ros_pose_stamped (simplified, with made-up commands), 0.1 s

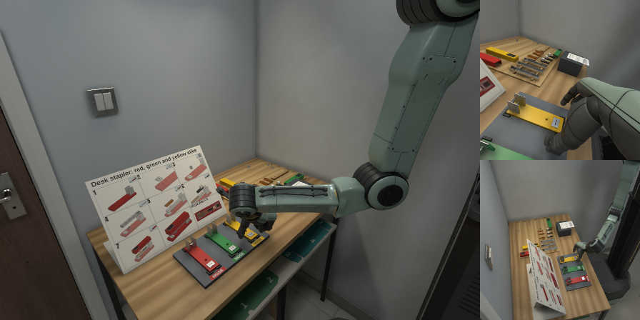R 420 147 826, 31 1 -95, -6 -100 -3, 50, tips 23 11 148, 20 108 150, 8 52 89, -13 48 80. Base. Camera -30 630 1383, 66 -63 -41, -70 -71 -2
pose: {position: {x: 0.4201, y: 0.1472, z: 0.8257}, orientation: {x: -0.987, y: 0.031, z: -0.156, w: 0.010}}
gripper: {position: 0.0497}
thumb: {thumb_x: 0.0226, thumb_y: 0.0115, thumb_z: 0.1480}
index: {index_x: 0.0195, index_y: 0.1085, index_z: 0.1500}
middle: {middle_x: 0.0083, middle_y: 0.0521, middle_z: 0.0891}
ring: {ring_x: -0.0134, ring_y: 0.0483, ring_z: 0.0797}
base: {forward: 0.0000, left: 0.0000, turn_left: 0.000}

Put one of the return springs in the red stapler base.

gripper: {position: 0.0791}
thumb: {thumb_x: 0.0205, thumb_y: -0.0116, thumb_z: 0.1480}
index: {index_x: 0.0199, index_y: 0.1247, index_z: 0.1484}
middle: {middle_x: 0.0083, middle_y: 0.0521, middle_z: 0.0893}
ring: {ring_x: -0.0134, ring_y: 0.0483, ring_z: 0.0798}
base: {forward: -0.0001, left: 0.0000, turn_left: 0.000}
